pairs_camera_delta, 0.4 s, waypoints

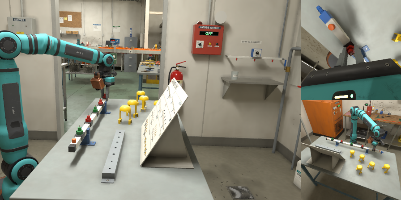R -281 -25 1549, -4 97 24, 92 13 -37, 22. Camera 446, 4 -97 -24

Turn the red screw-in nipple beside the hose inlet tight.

position x=+0 y=-2 z=+1 rotation rx=-0.2 ry=+3.5 rz=+0.9 grip=-22
